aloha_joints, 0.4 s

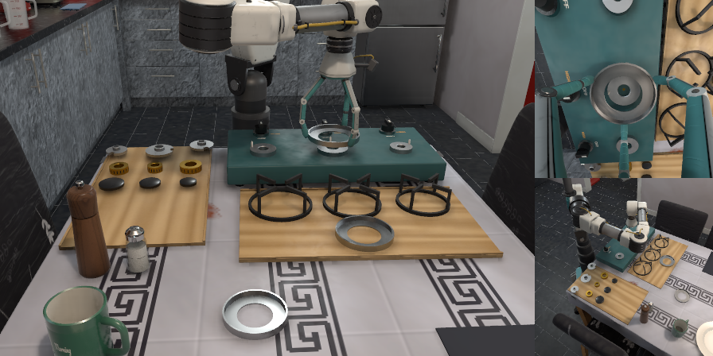R joints 86 46 -89 122 -97 89 -25, 383 -109 108, 0 0 -100, 19 -98 0, 122, tips 0 -68 199, 58 33 200, -57 34 200. Torso joints 320. Base. Camera 1028 -1093 549, -59 68 -44, 75 66 1
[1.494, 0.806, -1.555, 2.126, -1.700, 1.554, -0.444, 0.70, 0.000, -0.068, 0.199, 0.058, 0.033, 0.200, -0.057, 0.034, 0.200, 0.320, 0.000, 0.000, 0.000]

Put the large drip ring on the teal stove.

[1.481, 0.807, -1.563, 2.121, -1.717, 1.543, -0.448, 0.61, 0.000, -0.055, 0.200, 0.039, 0.023, 0.200, -0.037, 0.022, 0.200, 0.320, 0.000, 0.000, 0.000]
